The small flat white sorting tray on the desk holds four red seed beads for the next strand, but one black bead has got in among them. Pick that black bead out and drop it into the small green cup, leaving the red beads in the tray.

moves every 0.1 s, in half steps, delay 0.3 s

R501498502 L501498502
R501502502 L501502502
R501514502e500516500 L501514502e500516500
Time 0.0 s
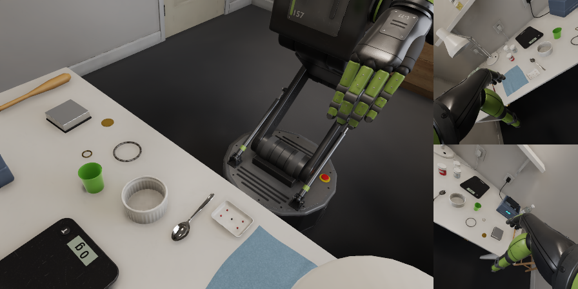C545 R457557428500600500434500425096t515488623i521606624m504606625r487607622l472604602e466550510 L557571354500600500566500575096t515512623i521394624m504394625r487393622l472396602e639563371

R500528503e500532500 L501528502e497532500
R500542503e500544500 L501542502e500544500
R501550502e498548501 L500550503e503548500
R502550503e498548501 L501550502e503546500
R501540502e500544500 L501540502e500542500
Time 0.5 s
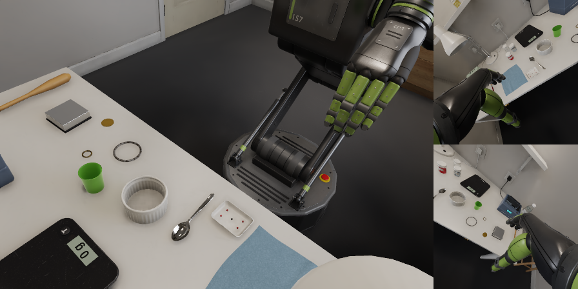C545 R457562428500600500434500425096t515488623i521606624m504606625r487607622l472604602e466554511 L557576354500600500566500575096t515512623i521394624m504394625r487393622l472396602e639566371

R501538502e502542499 L501538502e497542500
R501542502e500544500 L501542502e499546498
R501540502e500542500 L501540502e500542500
R501538502e500542500 L501538502e500540500
R501536502e500540497 L501534502e497540500
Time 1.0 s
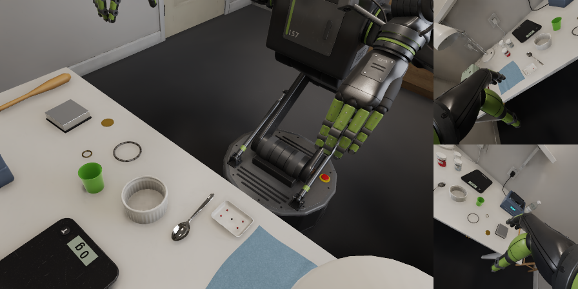C545 R457575428500600500434500425096t515488623i521606624m504606625r487607622l472604602e466566511 L557589354500600500566500575096t515512623i521394624m504394625r487393622l472396602e639578371

R501528502e502536496 L501528502e494536499
R501514502e502520496 L500514503e496522501
hold
hold
L501498502
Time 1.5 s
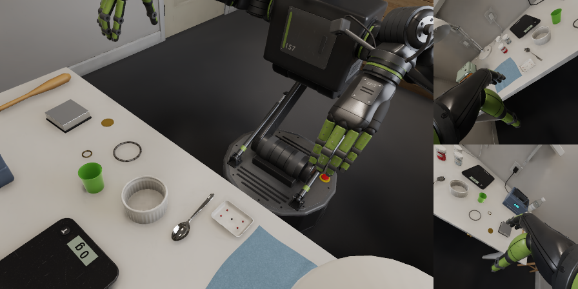C545 R457585428500600500434500425096t515488623i521606624m504606625r487607622l472604602e466577511 L557599354500600500566500575096t515512623i521394624m504394625r487393622l472396602e639589371

hold
hold
Lm500503500
Li498500500m500520498r500513502l500503502
Li496500500m500547483r500546492l502524507
Li495500500m502554459r502560468l506556494
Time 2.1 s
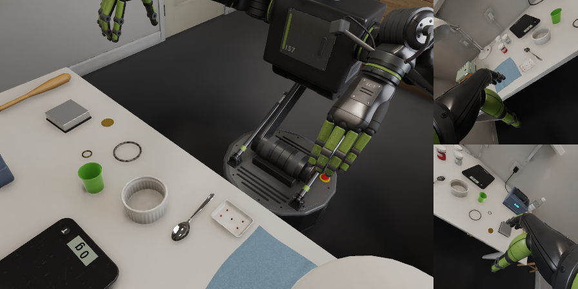C545 R457585428500600500434500425096t515488623i521606624m504606625r487607622l472604602e466578510 L557599354500600500566500575096t515512623i521394624m504394625r487393622l472396602e639590371

Lm503537455r503547450l507559464
Li498500500m502513470r502518456l504535454
Lr501503477l501506469
Lm500500496l500499487
Lt500498501i500502501r500500498l501499495
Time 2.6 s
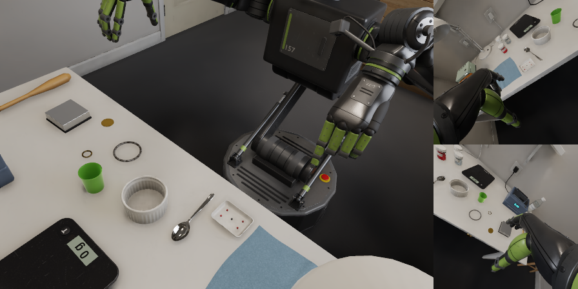C545 R457585428500600500434500425096t515488623i521606624m504606625r487607622l472604602e466578510 L557599354500600500566500575074t515512623i516395624m505450595r488451600l476442604e639590371

L496500501500494500500t500488501i500511501
L489502498498486501500i500512501
L476506495500478503500t500488501i500512498
L464512490501470502500i500512488
L456516486501464502500t500496497i501513483
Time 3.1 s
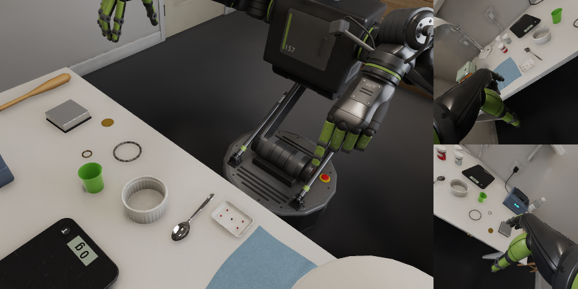C545 R457585428500600500434500425096t515488623i521606624m504606625r487607622l472604602e466578510 L557599354500600500565500576066t515509624i515400625m506456574r490460566l479461560e638590370

L455518487500462503500t500494492i501510486
L456518488500464503500t500489484i501510494
L456518488500464503500t500490485i501510499
L455518487500464503500t500490490i501512500
L457520487500464503500t501490496i501511500
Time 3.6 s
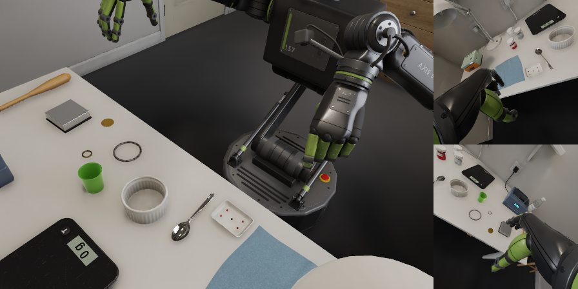C545 R457585428500600500434500425096t515488623i521606624m504606625r487607622l472604602e466578510 L547603351498600500541501591039t516494622i516422609m506456574r490460566l479461560e627590369

L457522487500464503500t502490499i501505500e446490508
L457522487500464503500t502491500i501503500e449482512
L459520489500464503500t501493500i500502500e445486514
L459522489500464503500
L460526488500464503500t500498498i501507497m500500499r500500498l500500499
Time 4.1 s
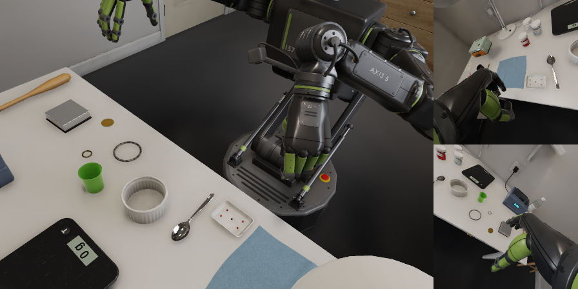C545 R457585428500600500434500425096t515488623i521606624m504606625r487607622l472604602e466578511 L535609347495600500509500600014t517476607i518438608m506456574r490460566l479461560e611589371

L460528488501464504500t500498500i500501500m500500501r500500499l500501500
L463528488501462504500t500497500i500499500m500500501r500500501
L464530490500462503500t500501500r500500501
L467534490500464503500t500499500
L468538491500464503500l500499500
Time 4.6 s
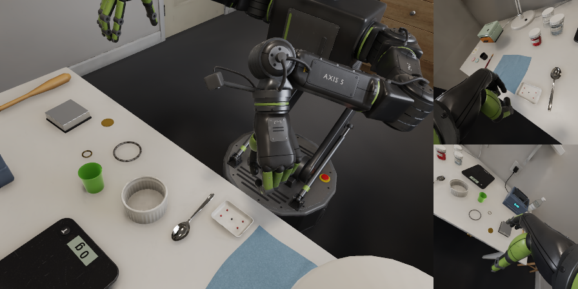C545 R457585428500600500434500425096t515488623i521606624m504606625r487607622l472604602e466578511 L523615344493600499475499597004t518469606i519443607m506456574r490460565l479461559e594588375

L474540492500464503500
L478542494500464503500
L486538495500472503500
L494532499498482501500
L500522500498490501500
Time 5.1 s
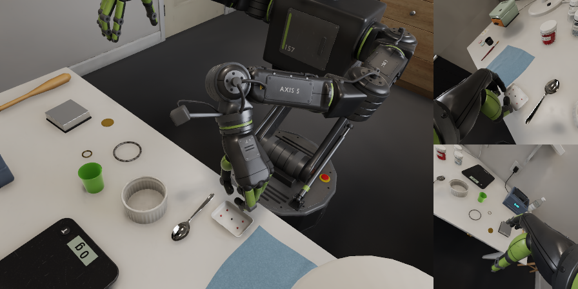C545 R457585428500600500434500425096t515488623i521606624m504606625r487607622l472604602e466578511 L514625341491600497443497582004t518467607i518440607m506456575r490460566l478461560e576591386

L502514499
L503506500
hold
L503498500
hold
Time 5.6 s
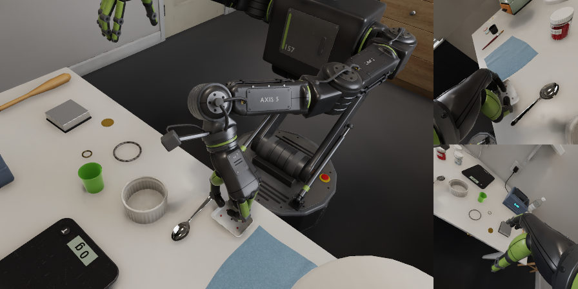C545 R457585428500600500434500425096t515488623i521606624m504606625r487607622l472604602e466578511 L511633340490599495431497572003t518467607i518440607m506456575r490460566l478461560e568594393

hold
hold
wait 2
L507496502
hold
hold
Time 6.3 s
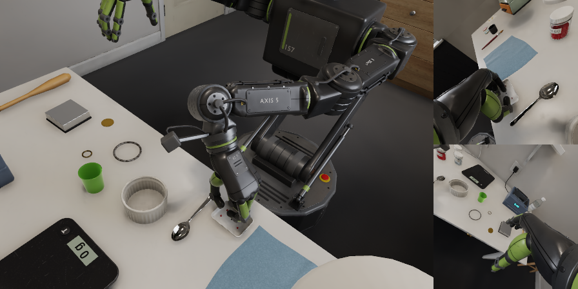C545 R457585428500600500434500425096t515488623i521606624m504606625r487607622l472604602e466578511 L511634340490599495431497573003t518467607i518440607m506456575r490460566l478461560e568594393

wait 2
L504500499
L506504498
L506506498
L506506498
L508506497
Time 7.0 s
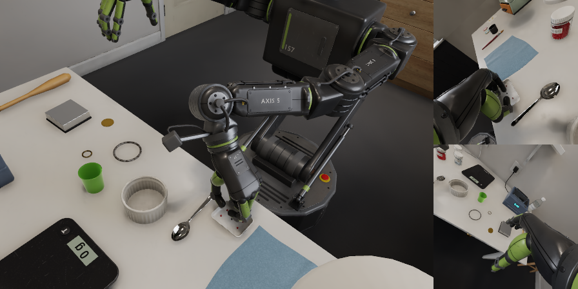C545 R456585429500600500434500425096t515488623i521606624m504606625r487607622l472604602e466578511 L512634340490599495431497573003t518467607i518440607m506456575r490460566l478461560e569594392

L508506497
L506506498
L507506500
L508506501
L508508501
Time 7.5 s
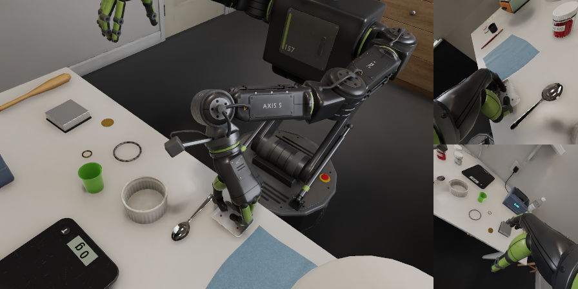C545 R457585428500600500434500425096t515488623i521606624m504606625r487607622l472604602e466578511 L513636339490599495431497572003t518467607i518440607m506456575r490460566l478461560e570596390

L507508500
L507506500
L506504501
L506502501
L507504500
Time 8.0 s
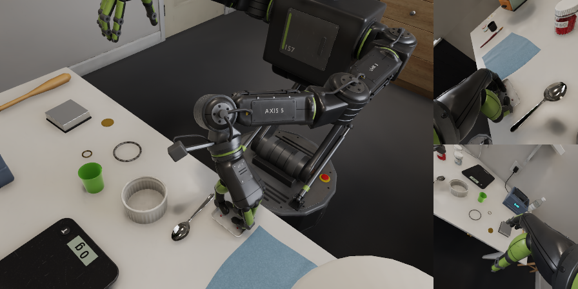C545 R457585428500600500434500425096t515488623i521606624m504606625r487607622l472604602e466578511 L514638339490599495431497573003t518467607i518440607m506456575r490460566l478461560e572597389

L507506500
L503498500i500499501
hold
hold
hold
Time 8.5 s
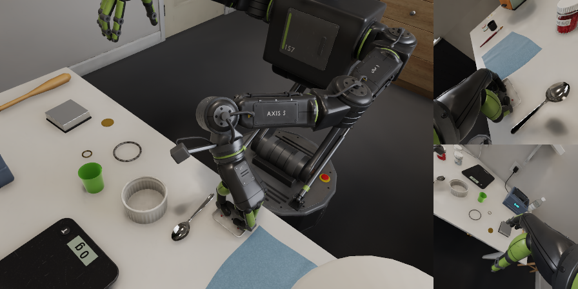C545 R457585429500600500434500425096t515488623i521606624m504606625r487607622l472604602e466578511 L515639339490599495431497573003t518466606i518441607m506456575r490460566l478461560e573598387

hold
hold
hold
hold
hold
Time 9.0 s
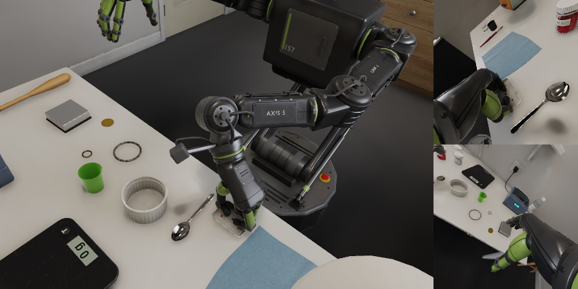C545 R457585428500600500434500425096t515488623i521606624m504606625r487607622l472604602e466578511 L515639339490599495431497573003t518466606i518440608m506456575r490460566l478461560e573598388

hold
Lt499500500
hold
hold
hold
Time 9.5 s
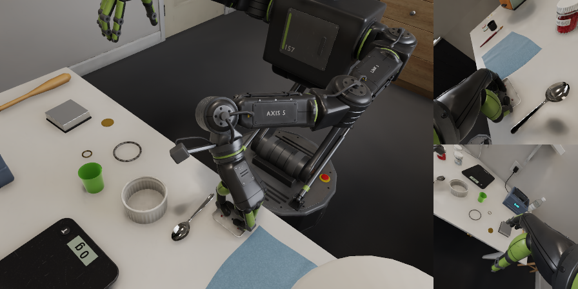C545 R457585428500600500434500425096t515488623i521606624m504606625r487607622l472604602e466578511 L515639339490599495431497573003t518466606i518440608m506456575r490460566l478461560e573598388

hold
hold
Lt500496500i500505500
hold
Li501505500
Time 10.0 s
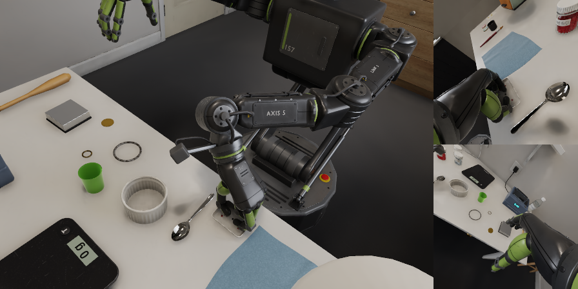C545 R457585429500600500434500425096t515488623i521606624m504606625r487607622l472604602e466578511 L515639339490599495431497573003t517466606i518440608m506456575r490460566l478461560e573598388

Lt501498500i501505500
Li500505499
Lt500498500i500503499
Lt500500499i500502499m500500499l501500499
Lm500500498r500500499
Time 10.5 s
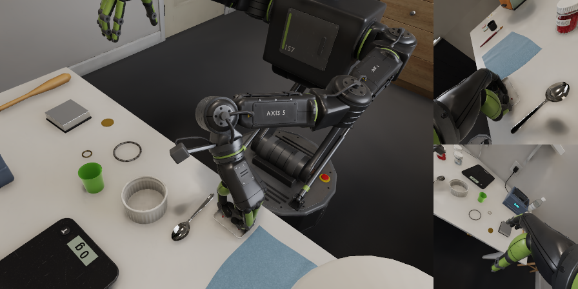C545 R457585429500600500434500425096t515488623i521606624m504606625r487607622l472604602e466578511 L515639339490599495431497573000t517463606i519446608m506456575r490460566l478461560e573598388

Lm500500498r500500498l500500498
L503494500m500500498
L501490502t500499500
L501480502r500499499
L503472500
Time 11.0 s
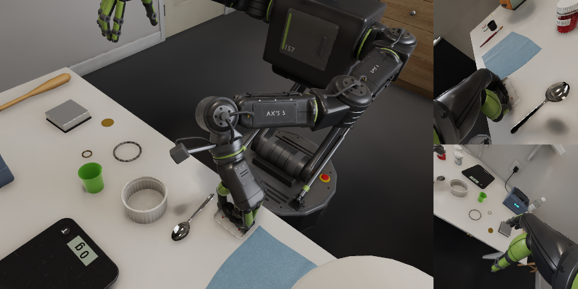C545 R457585428500600500434500425096t515488623i521606624m504606625r487607622l472604602e466578511 L515639339490599495431497573000t517463606i519449608m507456573r490460565l479461559e573598388

L503464500
L503462500
L501474502
hold
L503498500
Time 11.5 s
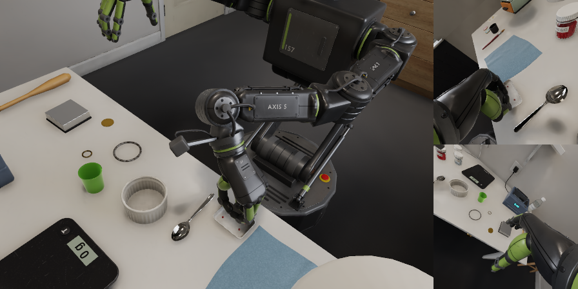C545 R457585428500600500434500425096t515488623i521606624m504606625r487607622l472604602e466578511 L515634339490599495431497572000t517463606i519449608m507456572r490459563l478461558e572595388

hold
hold
L501492502496504505500
L495484504494510509500
L486472505490518513500
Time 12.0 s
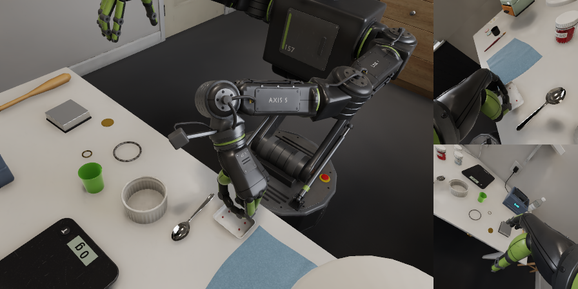C545 R456585428500600500434500425096t515488623i521606624m504606625r487607622l472604602e466578511 L514631339490599495431497573000t517463606i519449608m507456572r490459563l478461558e572594389

L474464509488522517500
L461462512486524518500
L451462515485524519500
L445468517485526519500
L442474517485526519500
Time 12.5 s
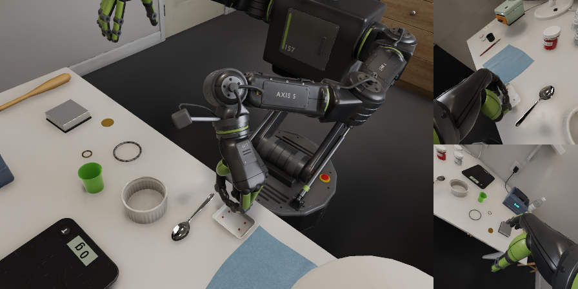C545 R457585428500600500434500425096t515488623i521606624m504606625r487607622l472604602e466578511 L511626340480598490441496580000t517463606i519449608m507456572r490459563l478461558e578594384

L439480516486524521500e495500504
L438482517487524520500e492496506
L438484517486526518500
L439488516485524519500
L439494516486524521500
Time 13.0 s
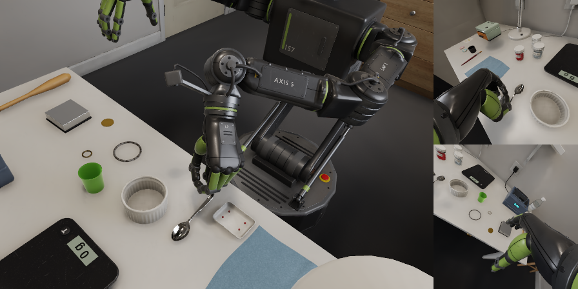C545 R457585428500600500434500425096t515488623i521606624m504606625r487607622l472604602e466578511 L494618344461591484461499592000t517463606i519449608m507456572r490459563l478461558e578593384

L437496516486526521500
L437498516485526519500
L437498516485524519500
L437502516485524519500
L438504515485524519500
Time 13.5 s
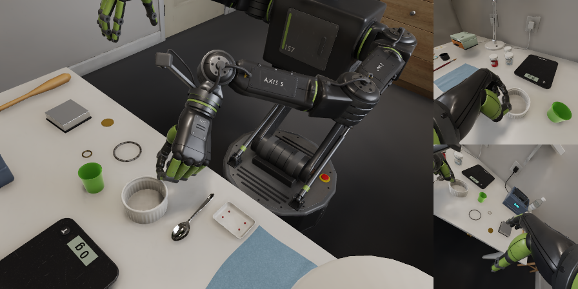C545 R457585428500600500434500425096t515488623i521606624m504606625r487607622l472604602e466578511 L478615348444581484481506598000t517463606i519449608m507456572r490459563l478461558e575595386

L438508515486524521500
L440512513486524521500
L444514512485524519500e477518525
L449516512485524519500i500501499e475508527
L459514509489518516500e473504531
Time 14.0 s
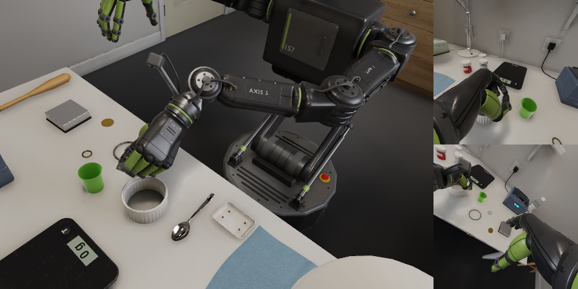C545 R456585429500600500434500425096t515488623i521606624m504606625r487607622l472604602e466578511 L458616353426567490503519598000t517462606i519449608m507456572r490459563l478461558e570601391

L472510506494510509500
L482506503496504505500
L491506502
L498502501
hold
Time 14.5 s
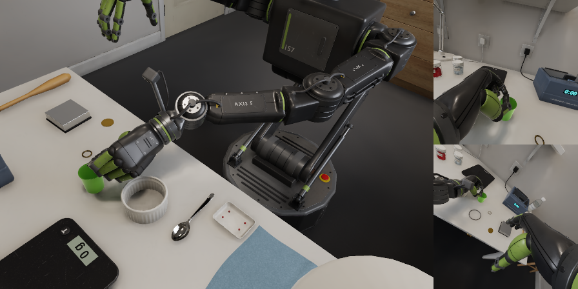C545 R456585428500600500434500425096t515488623i521606624m504606625r487607622l472604602e466578511 L444620357417555498518531594000t517462606i519449607m507456572r490459563l478461558e563603398

hold
L506504501
L504510502
L504510499
L503504500i500501500
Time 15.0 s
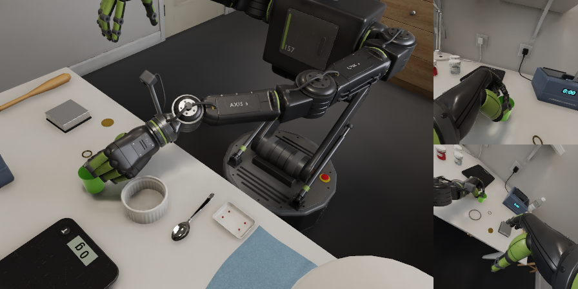C545 R457585428500600500434500425096t515488623i521606624m504606625r487607622l472604602e466578511 L442621357416554498518532593000t517462606i519449607m507456572r490459563l478461558e561604401

L504500502t500501500i500498500
Lt500504500i499493500m500500502r500500502l501500501
Lt500505500i499490500
Li499492500l500500502
Lm500500501r500500501
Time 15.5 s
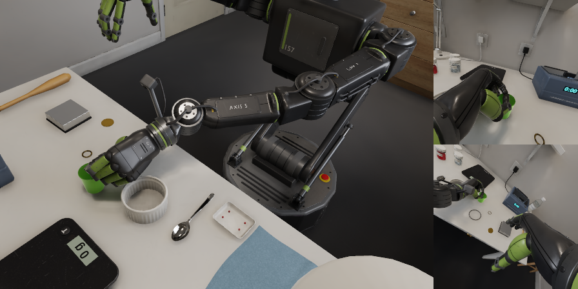C545 R457585428500600500434500425096t515488623i521606624m504606625r487607622l472604602e466578511 L442623357416554498518532593000t517463606i519449607m507456572r490459563l478461558e561605401

Lt500501500
hold
hold
L506484501504496495500t499510500i498490500
L510466500507490490500t498518504i497479506
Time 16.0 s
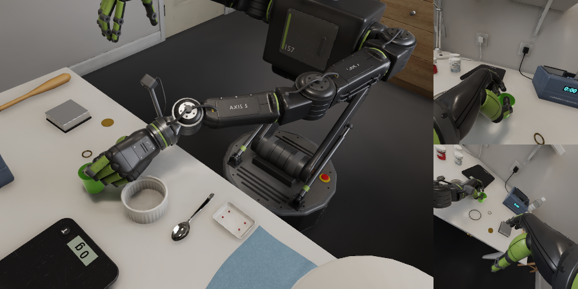C545 R457585428500600500434500425096t515488623i521606624m504606625r487607622l472604602e466578511 L442623357416554497518532593005t517467606i518439607m507456574r490459566l478461560e561605401

L524440502512484483500t497517510i498481510
L540424502516480478500t497513509
L557420499517478477500i499495504e515432483
L568428496519478475500t500505502e519428485
L575438493518478474500i500498501e522436489
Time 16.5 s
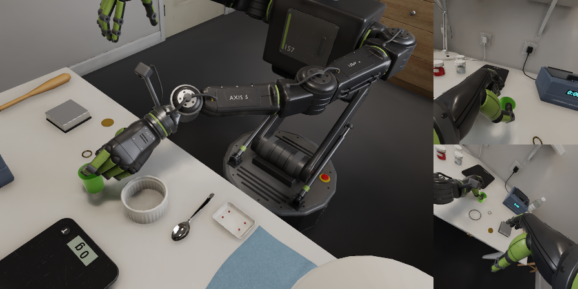C545 R456585428500600500434500425096t515488623i521606624m504606625r487607622l472604602e466578511 L444617357420560495513526596030t515484611i515420614m507456574r490459566l478461560e561600401

L578446491518478474500
L570458489518478474500t501500500
L557470492517480477500
L539480498514484482500
L524488499509490488500
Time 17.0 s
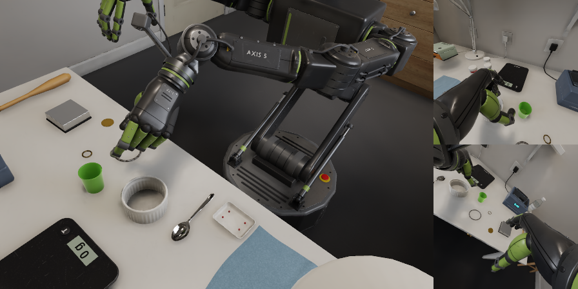C545 R457585428500600500434500425096t515488623i521606624m504606625r487607622l472604602e466577511 L462600355437578491497509600041t514492617i515414618m507456574r490459566l478461560e566583397

L514494499
L507496500500498497500
hold
L502498503500500500500
hold
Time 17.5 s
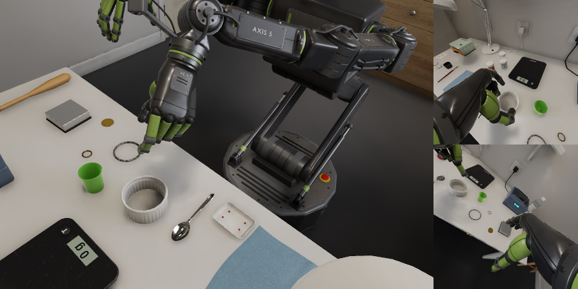C545 R456585429500600500434500425096t515488623i521606624m504606625r487607622l472604602e466577511 L471596354450586493485500599041t515492617i515414618m507456574r490459566l478461560e563577402

hold
L504498499
hold
hold
hold
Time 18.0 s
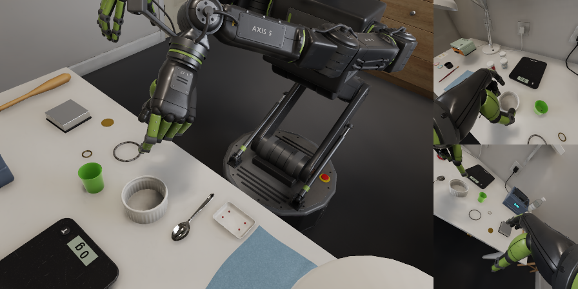C545 R457585428500600500434500425096t515488623i521606624m504606625r487607622l472604602e466577511 L472596354451587493485500599041t515492617i515414618m507456574r490459566l478461560e563577402

hold
hold
hold
hold
hold
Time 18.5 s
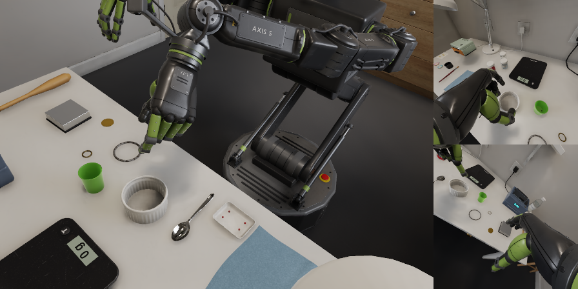C545 R457585428500600500434500425096t515488623i521606624m504606625r487607622l472604602e466577511 L472595354451587493485500599041t515492617i515414618m507456574r490459566l478461560e563577402

hold
hold
hold
hold
hold
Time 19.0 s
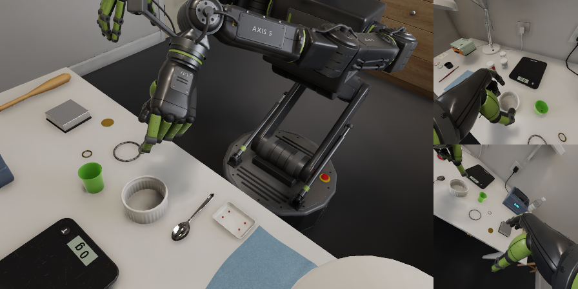C545 R457585428500600500434500425096t515488623i521606624m504606625r487607622l472604602e466577511 L472595354451587493485500599041t515492617i515414618m507456574r490459566l478461560e563577402

done
